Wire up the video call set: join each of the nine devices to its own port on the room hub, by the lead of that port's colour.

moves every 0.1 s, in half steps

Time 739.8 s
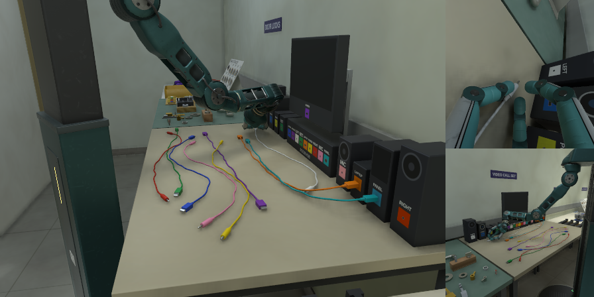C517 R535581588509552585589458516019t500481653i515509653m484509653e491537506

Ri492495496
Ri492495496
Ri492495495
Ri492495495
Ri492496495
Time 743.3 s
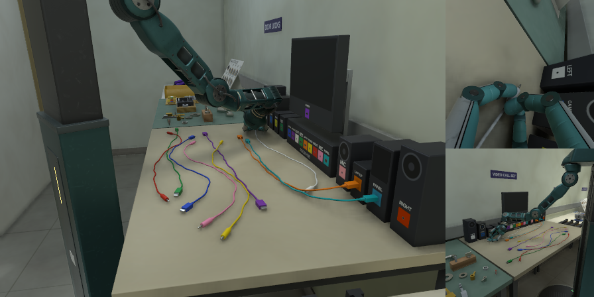C517 R535584592511552585589457515014t500487647i488493628m483510653e492535508

Rt500501499m496502502
Rt500505498m500500501
Rm502499501
Rt500503499m504498500
Rm505497500
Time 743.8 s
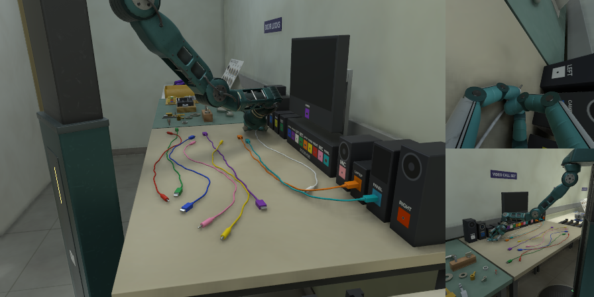C517 R535584592511552585589457515010t500491645i488493628m485509653e492535508

Rt500502499m505497499
Rt500502498i499499500m504497498
Rm501499498
Rm498501499
Rt500500499i499499500m496502500
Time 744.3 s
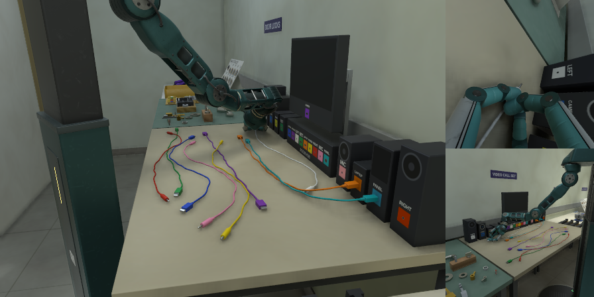C517 R535584592511552585589457515007t500493643i487493628m487507652e492535508

Rt500499499m496502500
hold
hold
hold
R498490492492500502500t500500502i501500500m502499500
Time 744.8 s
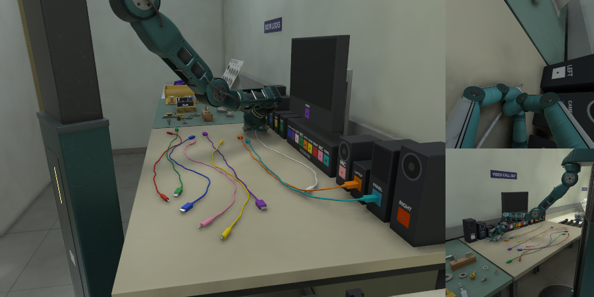C517 R535584592510552585589457516011t500493642i487492628m484509652e492535508

R496478484486500503500t500500501m501500500
R498480487t500499502i507504508
R499496494496500502500t500496505i515509517
Rt500495506i516509515
Rt500495505i519511516
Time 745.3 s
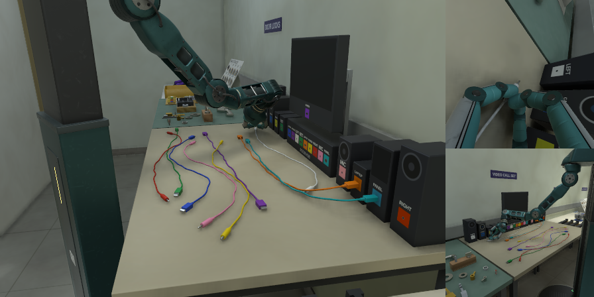C517 R535581589510558581590460518007t500487649i495497638m485509652e491535508

Rt500496504i515509511
Ri513507509
R499500503t500499501
Ri505503503
Rt500499500
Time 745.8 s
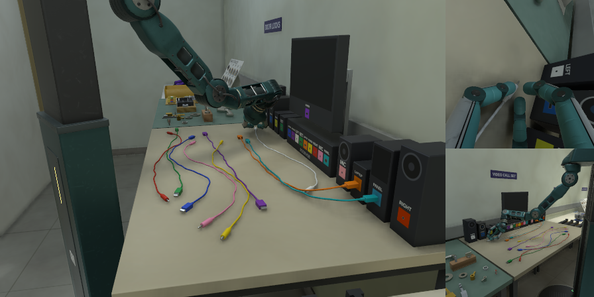C517 R535580590510558581590460518016t500484652i513508652m485509652e491535508

hold
hold
Ri492495495
hold
Ri492495495
Ri492495495
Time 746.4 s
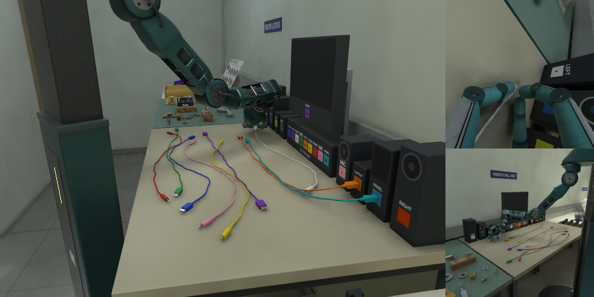C517 R535580590510558581590460518011t500483652i507504647m485509652e491535508

Ri492496495
Ri492496494
Ri493496494
Ri493496494
Ri493496494
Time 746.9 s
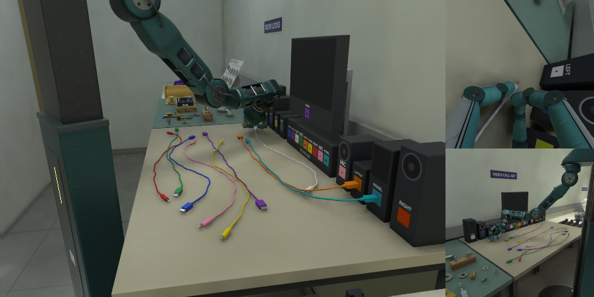C517 R535581590510558581590460518011t500483652i494497638m485509652e491535508

Ri495497495
hold
hold
R501508506
R501512511499500498500
R500514509
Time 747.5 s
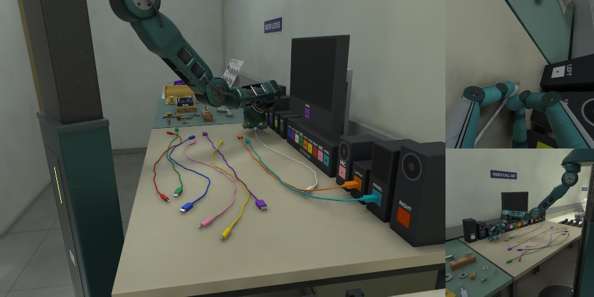C517 R535582591510558581590459518013t500483652i491495634m485509652e492534509

R501516506
R501516502
R500512500
R500508500
Ri500500499
